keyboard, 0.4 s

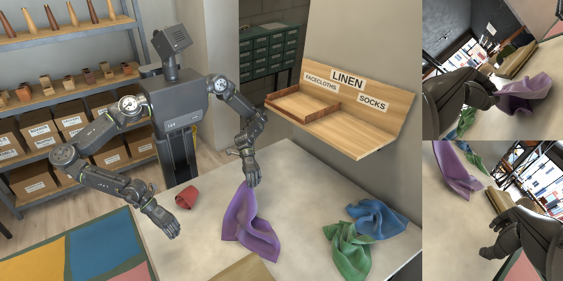R -211 807 570, 11 99 -6, 86 -12 -50, 43, tips 13 11 105, 18 66 105, 4 66 105, -11 67 102, -23 68 92. L 99 770 737, 4 89 -45, -8 45 89, 2, tips 13 -35 103, 17 -48 105, 4 -50 104, -11 -45 102, -23 -47 91. Base. Camera 907, -4 58 81, 100 8 0

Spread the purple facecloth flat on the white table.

R> d54 r1 w11 e1 j1 x8 thumb 0 5 -1 index 0 -4 0 middle 0 -2 0 ring 0 -1 0 little 0 -2 0 L> d9 f21 w21 i4 e1 x2
